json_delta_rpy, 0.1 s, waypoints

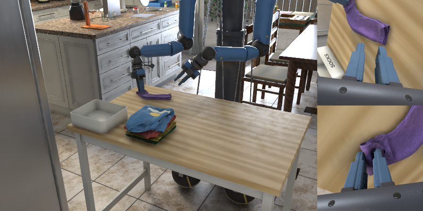R 365 -375 798, 20 25 -95, 59 74 32, 16. L 359 -139 888, 20 -68 -71, -20 68 -71, 22. Base. Camera 1888 572 1505, -80 -44 -41, -47 88 -3

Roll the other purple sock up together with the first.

{"right": {"position": {"x": 2.2, "y": 3.9, "z": -1.6}, "rotation": {"roll": 3.6, "pitch": -2.8, "yaw": -0.1}, "grip": 0.10}, "left": {"position": {"x": 0.2, "y": -0.7, "z": -0.2}, "rotation": {"roll": 0.2, "pitch": -0.3, "yaw": 0.0}}, "base": {"forward": 0.5, "left": -0.4, "turn_left": 0.0}}
